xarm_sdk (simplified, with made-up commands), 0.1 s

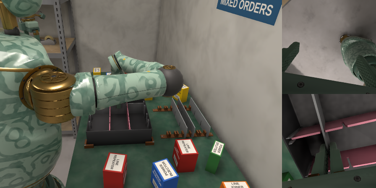R 447 -81 52, 0 0 -100, -66 -75 0, 6. L 339 461 232, 0 0 -100, 0 -100 0, 110. Base. Camera -82 -654 558, 67 56 -49, 66 -75 5
right.set_servo_cartesian([446.7, -80.9, 51.9, 180.0, 0.2, -41.4])
right.set_gripper_position(48)
left.set_servo_cartesian([338.9, 460.7, 231.6, -180.0, 0.0, 0.1])
left.set_gripper_position(850)
base.move(0.0, 0.0, 0.0)

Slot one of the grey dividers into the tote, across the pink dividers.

right.set_servo_cartesian([447.0, -80.7, 51.4, 180.0, 0.3, -41.9])
right.set_gripper_position(147)
left.set_servo_cartesian([338.9, 460.6, 231.7, -179.9, 0.0, 0.1])
